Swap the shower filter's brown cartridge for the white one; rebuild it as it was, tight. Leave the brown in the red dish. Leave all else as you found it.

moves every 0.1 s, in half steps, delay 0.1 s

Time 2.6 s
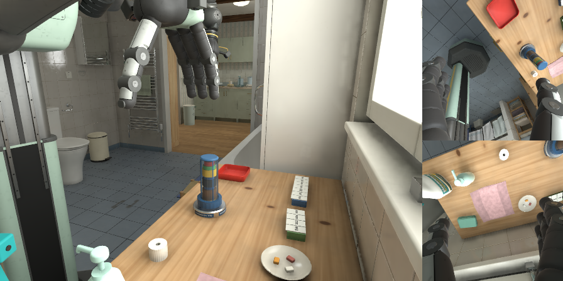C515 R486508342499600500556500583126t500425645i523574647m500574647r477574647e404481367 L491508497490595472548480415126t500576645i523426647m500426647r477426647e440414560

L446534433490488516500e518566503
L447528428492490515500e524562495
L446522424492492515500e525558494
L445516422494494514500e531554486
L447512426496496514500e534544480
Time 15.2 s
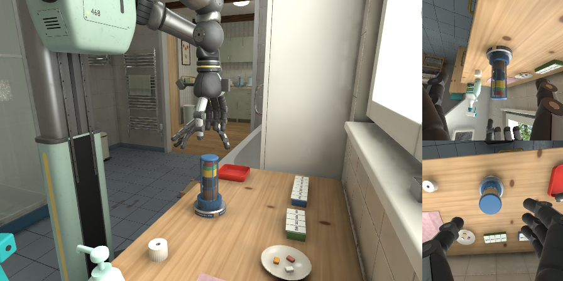C515 R496538419499600500536500593088t500446646i523552647m500552647r477552647e450436371 L492562456498574433600500497126t500576645i523397629m500426647r477397629e495467571

Ri500501500m500501500r500501500 L508530464491484498500
L505512482
hold
hold
hold
hold
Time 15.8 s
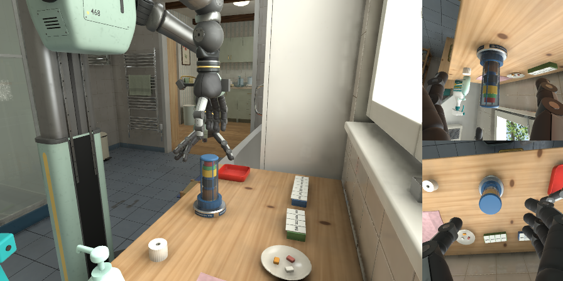C515 R496538419499600500536500593091t500445645i523554647m500554647r477554647e450436372 L494568450505571429600500506126t500576645i523397629m500426647r477397629e493475565

hold
hold
L500498500
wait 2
R499526496t500501500 L498506492t500499500m500501500
R498554492t500505500i500496500m500496500r500496500 L497514484501504502500t500496500m500504500
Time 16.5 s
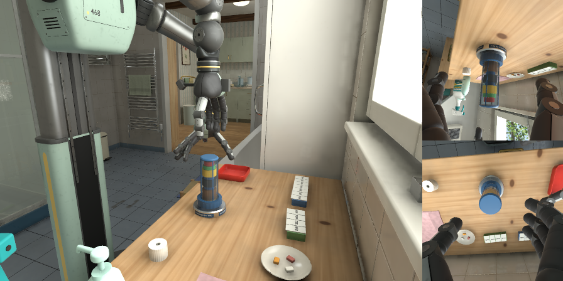C515 R497538419500600500536500593091t500445645i523554647m500554647r477554647e450436372 L494568449505571429600500506126t500576645i523397629m500426647r477397629e493475565

R497570490t500508500i500493500m500493500r500493500 L504520472501510502500t500493500m500508500
R499570490t500511500i500489500m500489500r500489500 L515524460500518500500t500490500m500510500
R498560494t500509500i500488500m500488500r500488500 L519530453502526499500t500489500m500511500
R498544499t500507500i500488500m500488500r500488500 L521532450502530499500t500491500m500511500
R496522501t500505500i500488500m500488500r500488500 L516532449500536500500t500492500m500510500
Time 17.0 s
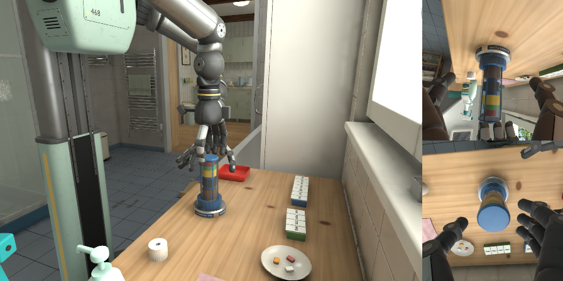C515 R497556417499600500536501593070t500454645i523542647m500542647r477542647e450447373 L498575440493571430600500490108t500564645i523397629m500439647r477397629e496478554

Rt500505500i500488500m500488500r500488500 L512532448500540500500t500494500m500504500
Rt500506500i500488500m500488500r500488500 L505530448500544500500t500494500m500504500
Rt500509500i500489500m500493500r500489500 L497530449502546499500t500501500i500501501m500506500r500501501
Rt500511500i500495500m500501500r500495500 L493528450502546499500t500490501i500503503m500524499r500503503
Rt500512500i500496500r500496500 L487526458500544500500t500502499i500500499m500501500r500500499
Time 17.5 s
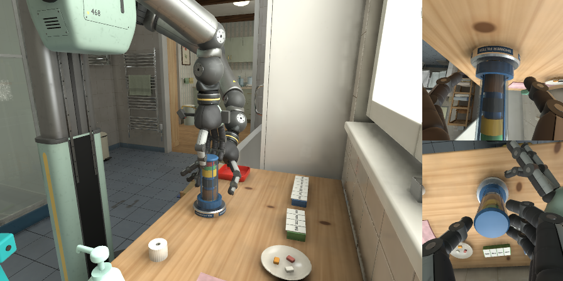C515 R497558418499600500536500593051t500462645i523526647m500531647r477526647e450449374 L499584426466571438588501452092t500558646i523398629m500448647r477398629e497480526

R497498497i500499500m500498500r500499500 L486520469500536500500t500498499i500499499m500495500r500499499
Rt500509498i500494499m500489498r500494499 L488512481501526498500t500498499i500498498m500491500r500498498
R499498502t500519493i500487496m500480495r500486495 L493504492501514498500t500499499m500494499
Rt500528488i500482494m500476493r500481493
Ri500485495m500477494r500483494
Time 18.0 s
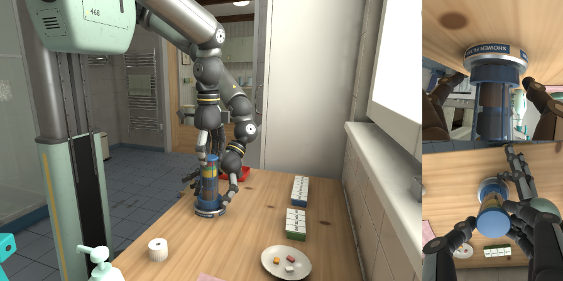C515 R496558417499600500536500593046t500469645i523522646m500532647r477523646e450449374 L497588419451571449572500431088t500554645i523397629m500449647r477397629e489482500

Rt500531488i500486496m500476494r500482495
hold
R498498501
R498506501
R498514501
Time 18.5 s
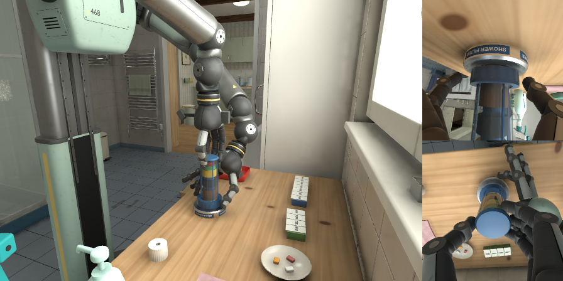C515 R496558417500600500536500593045t500469644i523520646m500531647r477522646e450449374 L497588420452571449573500431090t500555645i523397629m500447646r477397629e489482500

R498514501
hold
hold
hold
Ri500485495m500478495
L499498502
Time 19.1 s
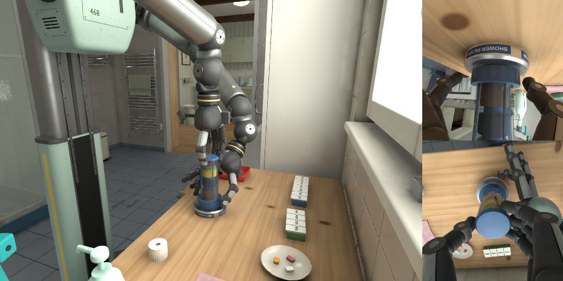C515 R497558417500600500536500593045t500469644i523520646m500531647r477522646e450449374 L497588420452571449573500431090t500555645i523397629m500447646r477397629e488482500

hold
L501498504
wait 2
L498498501
hold
Le502498501
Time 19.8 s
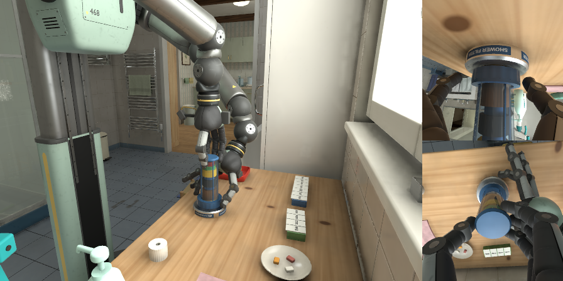C515 R497558417500600500536500593045t500469644i523520646m500531647r477522646e450449374 L497588420452571449573500431090t500555645i523397629m500447646r477397629e489482500

hold
L500498500498504501500t500495500m500504500
L506500498498512501500t500491500m500507500
R496514499 L505500494500516500500t500488500m500510500
L501496496500510500500t500490500m500512500
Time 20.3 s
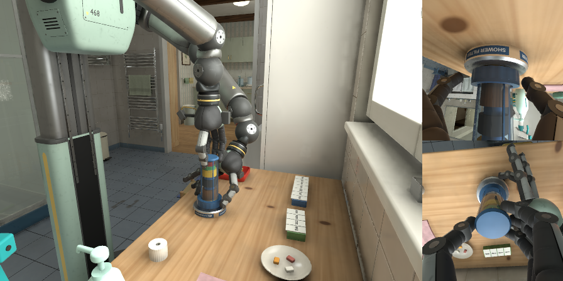C515 R497558417500600500536500593045t500469644i523520646m500531647r477522646e450449374 L497588420450571450571500430087t500553645i523397629m500449646r477397629e487483497

Lm500506500
Lt500495500m500505500
Lt500501500i500501501m500509499r500501501
Lt500485499i500505504m500533493r500505504
Lt500469493i500506505m500551480r500506505
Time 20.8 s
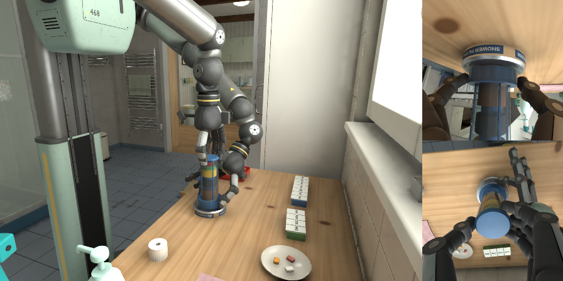C515 R497558417500600500536500593045t500469644i523520646m500531647r477522646e450449374 L498588419447571453567500425068t500545645i523397629m500458646r477397629e483485493

Lt500462490i500506505m500555475r500506505
L499500502500494500500t500461489i500506505m500556474r500506505
L499502502500480500500i500506505m500554476r500506505
L497502503500470500500t500465491i500507505m500551479r500507505
L497500503500464500500t500468492i500507504m500549481r500507504
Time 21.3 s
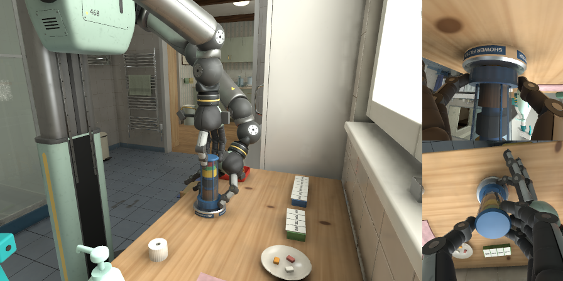C515 R497558417500600500536500593045t500469644i523520646m500531647r477522646e450449374 L497589419450571450571500430064t500543645i523405636m500462646r477405636e487483497

L495500504500452500500t500469493i500506504m500547483r500506504e534500592
L493500504500434500500t500470494i500506504m500545484r500506504
L492498502500420500500t500471494i500507504m500545485r500507504
L492498502500412500500t500472494i500504502m500544485r500504502
L492498500498404501500
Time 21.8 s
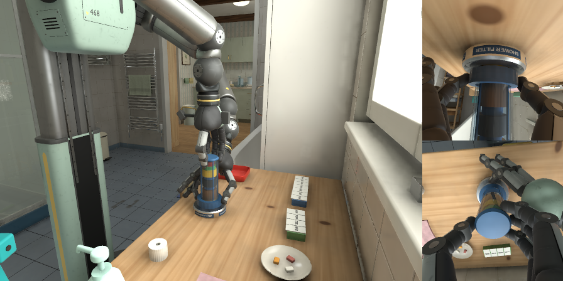C515 R497558417500600500536500593045t500469644i523520646m500531647r477522646e450449374 L496588420481571432596500473064t500543645i523415642m500461646r477415642e494485523

L493498498498404499500i500502501r500502501
L495498497499404498500i500503501r500503501e442562501
L496498495500406500500
L498498494500406500500
L498498494499404498500i500503501r500503501
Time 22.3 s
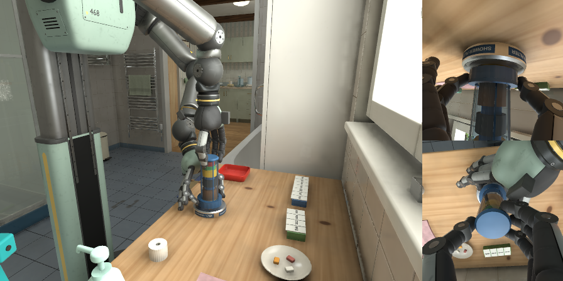C515 R497558417500600500536500593045t500469644i523520646m500531647r477522646e450449374 L495588419535571439586500550064t500543645i523419644m500461646r477419644e480502530

L500498494501408498500
L503500495502412499500e433512380
L503500497502424499500
L504498499501444498500
L502498501501464498500t500472494m500547483
